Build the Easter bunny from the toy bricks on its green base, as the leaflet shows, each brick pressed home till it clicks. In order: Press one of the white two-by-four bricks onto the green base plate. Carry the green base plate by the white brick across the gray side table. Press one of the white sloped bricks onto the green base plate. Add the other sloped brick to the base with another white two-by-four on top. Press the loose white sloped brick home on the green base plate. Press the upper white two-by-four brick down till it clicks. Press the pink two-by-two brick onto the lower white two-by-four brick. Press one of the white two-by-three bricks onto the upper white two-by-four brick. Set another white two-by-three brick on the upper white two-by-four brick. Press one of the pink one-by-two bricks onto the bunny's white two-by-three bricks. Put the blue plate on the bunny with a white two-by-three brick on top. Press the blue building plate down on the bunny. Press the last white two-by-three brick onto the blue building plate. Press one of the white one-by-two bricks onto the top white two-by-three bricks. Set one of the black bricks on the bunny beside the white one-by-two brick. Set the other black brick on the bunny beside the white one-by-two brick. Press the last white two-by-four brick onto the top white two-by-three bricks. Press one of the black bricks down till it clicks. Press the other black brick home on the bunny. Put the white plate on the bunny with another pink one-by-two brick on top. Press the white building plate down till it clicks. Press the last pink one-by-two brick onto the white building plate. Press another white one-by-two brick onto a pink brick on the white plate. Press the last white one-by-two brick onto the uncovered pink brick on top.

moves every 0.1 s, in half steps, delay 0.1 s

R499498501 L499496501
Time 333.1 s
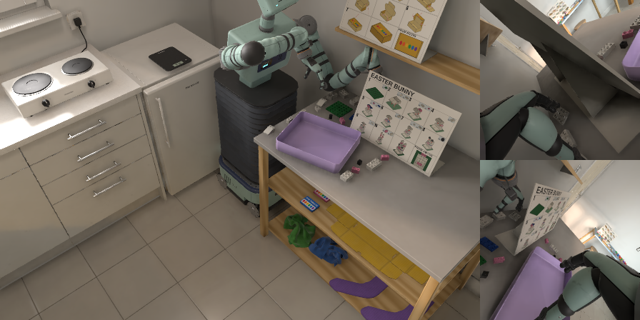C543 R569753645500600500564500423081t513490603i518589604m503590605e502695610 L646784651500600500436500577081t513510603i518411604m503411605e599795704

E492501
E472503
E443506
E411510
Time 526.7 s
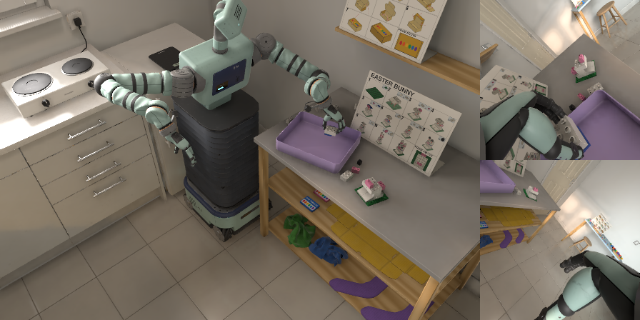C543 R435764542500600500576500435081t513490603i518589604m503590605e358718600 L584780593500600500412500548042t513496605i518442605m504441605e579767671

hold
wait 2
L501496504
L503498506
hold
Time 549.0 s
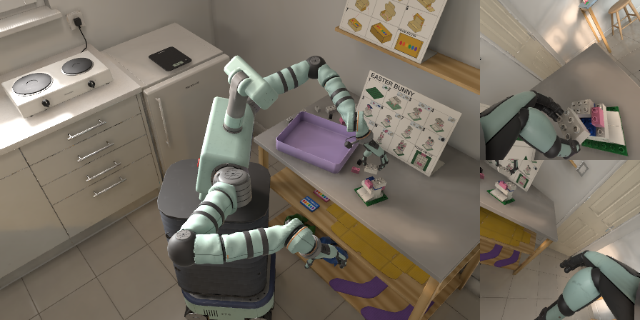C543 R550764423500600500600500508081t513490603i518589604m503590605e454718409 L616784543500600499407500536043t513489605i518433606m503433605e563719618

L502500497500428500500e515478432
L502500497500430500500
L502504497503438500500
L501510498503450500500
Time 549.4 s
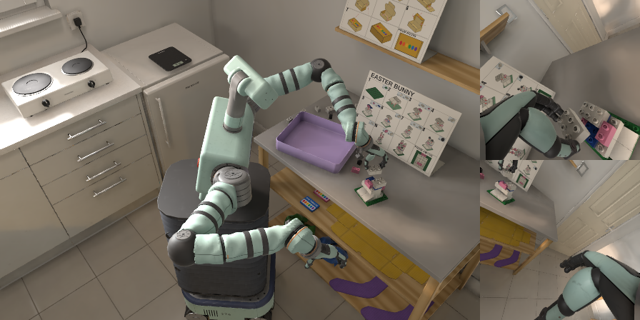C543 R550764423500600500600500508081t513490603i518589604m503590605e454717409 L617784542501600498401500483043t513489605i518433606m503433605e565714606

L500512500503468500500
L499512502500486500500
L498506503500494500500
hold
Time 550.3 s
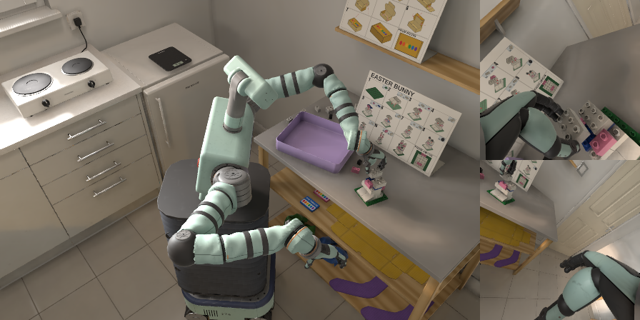C543 R550764423500600500600500508081t513490603i518589604m503590605e454717409 L617788542502600499407501463043t513489605i518433606m503433605e567715597

L496520499t500488499i499507499m501503500
L497514498
L498508499
L497504500
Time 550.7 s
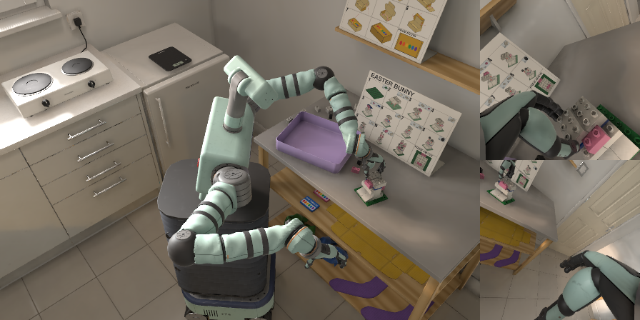C543 R550764423500600500600500508081t513490603i518589604m503590605e454717409 L617793541502600497407500464044t513489605i517433606m504433606e567717597

hold
hold
L499506502t501486498i500510499m500506499
L499512502t502475494i500517497m500509498
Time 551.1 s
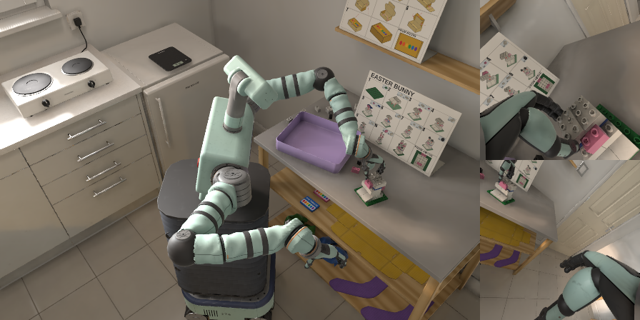C543 R550764423500600500600500508081t513490603i518589604m503590605e454717409 L617793541502600497407501464043t513488605i517433606m504432606e568718596

L496516502t503467490i500523495m500512497
L497518500t504467490i500523494m500513497
L499518502t503467490i499524494m500514497
Lt503466489
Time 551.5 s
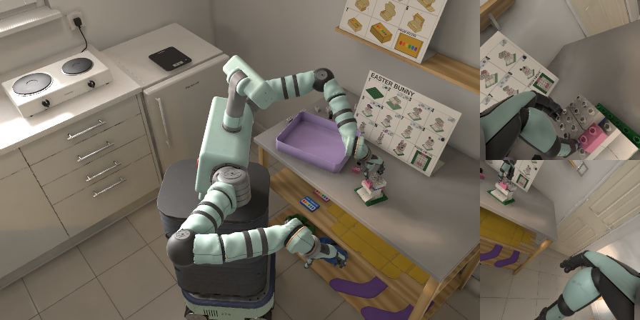C543 R550764423500600500600500508081t513490603i518589604m503590605e455717409 L617795541502600497407501464042t513487604i518433605m503433605e568719596

L498506503
L498496503
L498496503
hold
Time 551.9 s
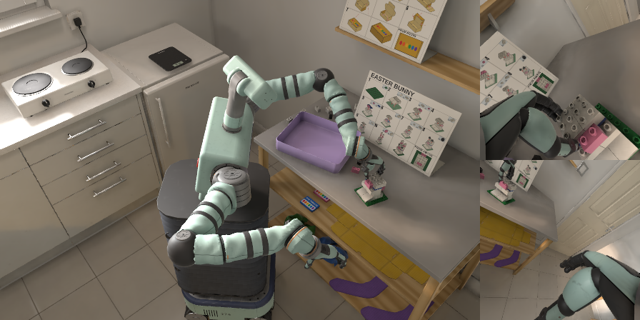C543 R550765423500600500600500508081t513490603i518589604m503590605e455717409 L617795541502600497407500464042t513487604i517433605m503433605e568719596

hold
Lt501482496i500512498m500507498
L498498503500498500500t500501500i500501500m500501500
Li500499500m500499500
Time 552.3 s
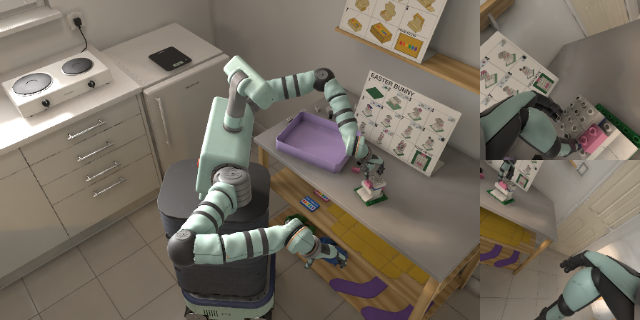C543 R550764423500600500600500508081t513490603i518589604m503590605e454717409 L617795541502600497407500464042t513487604i517433605m503433605e568718596

L499496502t500501500i500498500m500498500
L497484500t500501500i500498500m500498500
L498470503t500501500i500497500m500497500
L496454509t500508500i500493500m500493500
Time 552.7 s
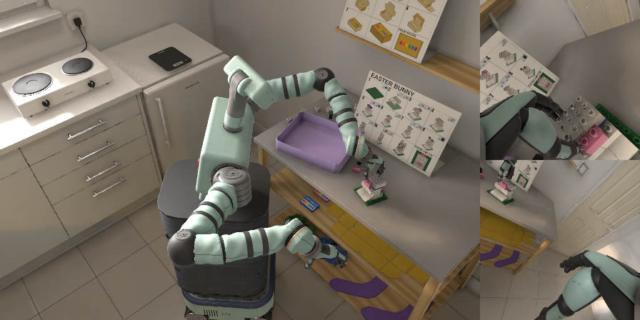C543 R550764423500600500600500508081t513490603i518589604m503590605e454717409 L617793541502600497407500463047t513490604i517431605m503431605e568718596

L492442521t500506500i500495500m500495500
L484452550t500503500i500498500m501498500
L478468578502500501500
L472484600503500502500
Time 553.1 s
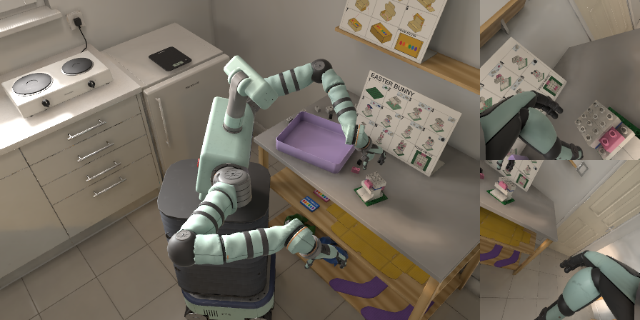C543 R550764423500600500600500508081t513490603i518589604m503590605e454717409 L615783546502600497407501463058t512496605i517426605m503426605e565711603

L467496614503500502500e463486589
L466502619503500502500
L466506619
L466512619
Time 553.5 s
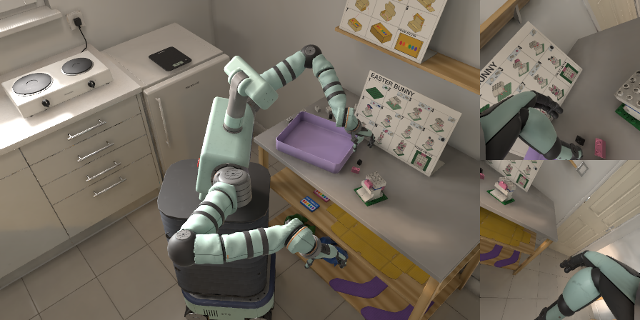C543 R550764423500600500600500508081t513490603i518589604m503590605e454718409 L609782570501600499407501463057t513496605i517426605m504426606e557708624

L464516617503498502500t500499500
L466518616
L466518616
L466520616
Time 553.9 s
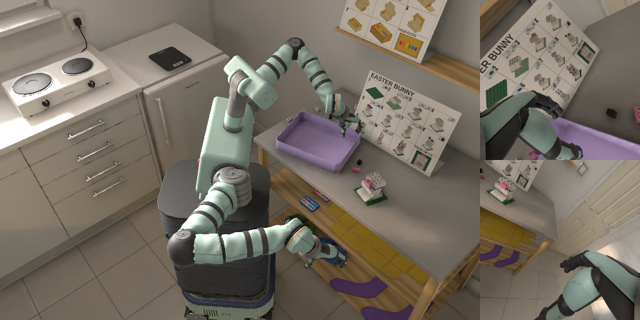C543 R550764423500600500600500508081t513490603i518589604m503590605e454718409 L603785596501600500407501463057t513495605i517426605m504426606e542711645

L466520616
L466518616
L467518614500498500500
L467518614
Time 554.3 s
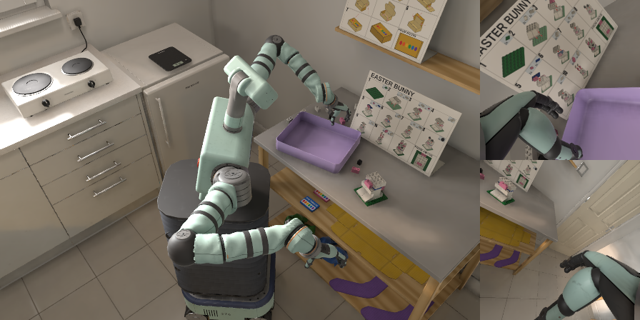C543 R550764423500600500600500508081t513490603i518589604m503590605e454718409 L596790622500600500407500463057t513495605i517426605m504426606e523716659

L467518614
L465518613
L465518613
L466518611e456508506
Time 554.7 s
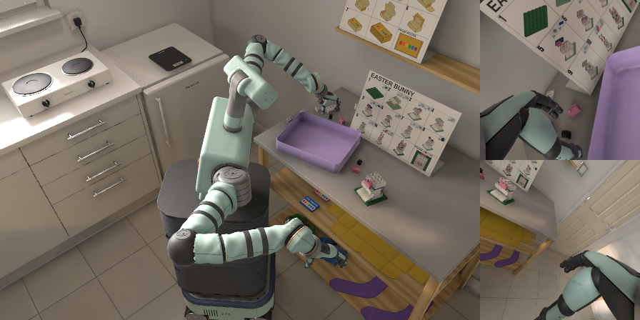C543 R550764423500600500600500508081t513490603i518589604m503590605e455718409 L590795648500600500407500462057t513495605i517426605m504426606e506718665

L470520607
L474524587
L480526562
L488524533
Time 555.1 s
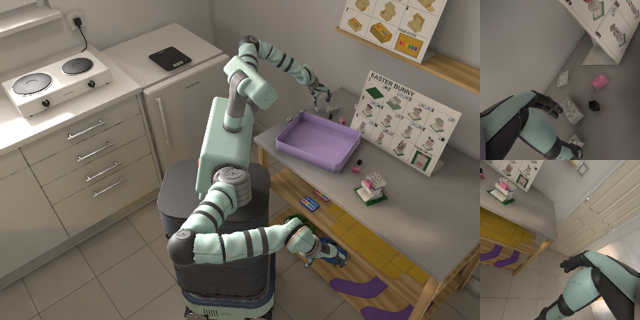C543 R550764424500600500600500508081t513490603i518589604m503590605e455718409 L584801671500600500407500462057t513495605i517426605m504426606e498719665

L495516511
L497506500
L498500499
hold
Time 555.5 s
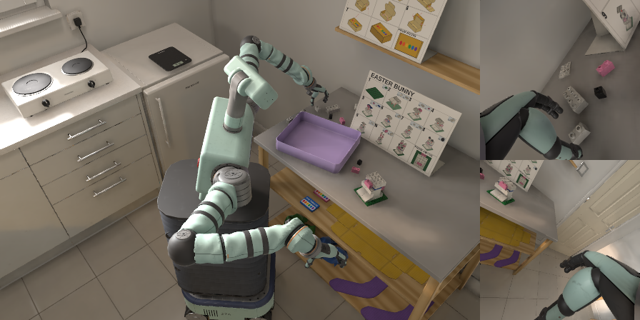C543 R550764424500600500600500508081t513490603i518589604m503590605e455718409 L582805676500600500407500462057t513495605i517426605m504426606e500719665

hold
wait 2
L500496497
hold
hold
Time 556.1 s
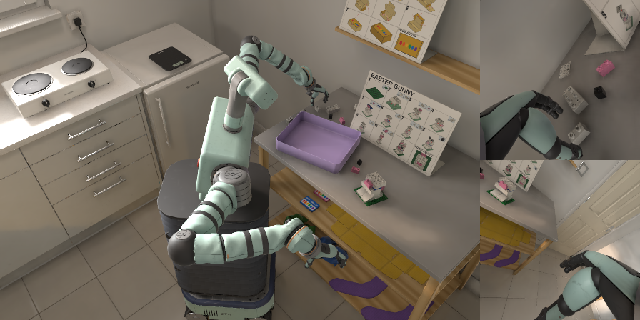C543 R550764424500600500600500508081t513490603i518589604m503590605e455718409 L582805676500600500408500462057t513495605i517426605m504426606e500719665

L498496499
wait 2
L497502498t500495500i500504500m500505500
L494510498
L494520498i500504500m500505500
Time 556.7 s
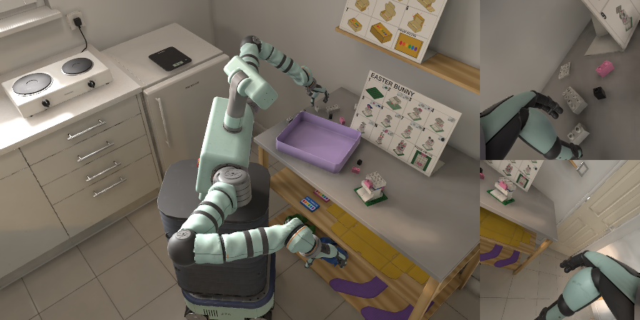C543 R550764424500600500600500508081t513490603i518589604m503590605e455718409 L582805675500600500408500462055t513494605i517427605m504427606e500719665

L497528498t500496500i501504500m500505500
L497526498t500496500i501505500m500505500
L497516500t500496500i500505500m500506500
L497506500t500496500i500505500m500506500
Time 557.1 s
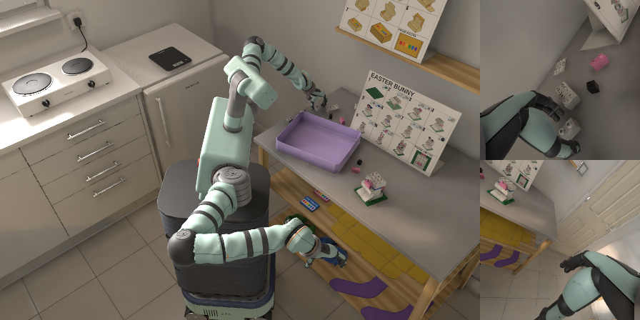C543 R550764424500600500600500508081t513490603i518589604m503590605e455718409 L582811675500600500407500462043t513489605i518433605m504434606e504719665

Lt500496500i500505500m500506500
Lt500496500i500505500m500506500
Lt500496500i500506500m500506500
Lt500496500i500506500m500506500
